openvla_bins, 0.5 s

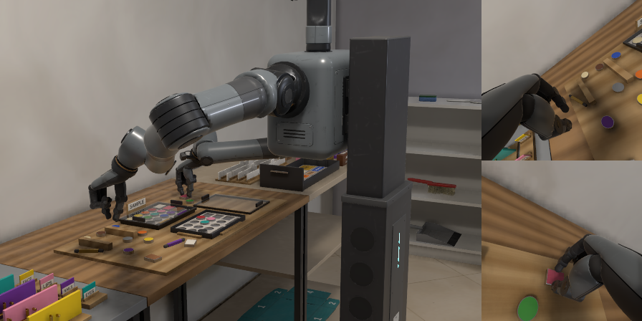R -188 108 2234, 1 98 22, -60 -17 78, 6, tips 17 31 124, 25 62 125, 6 44 75, -13 41 67. L -331 138 1650, 1 98 21, 91 8 -42, 3, tips 17 -32 124, 25 -60 125, 6 -44 75, -13 -40 67. Base. Camera 611, -1 -98 -21

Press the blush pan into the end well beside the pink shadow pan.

128 129 128 128 128 128 0 128 133 128 127 124 128 128 128 128 128 128 128 128 128 128 128 128 128 8 128 128 128 128 128 128 128 128 128 128 128 128 128 128 128
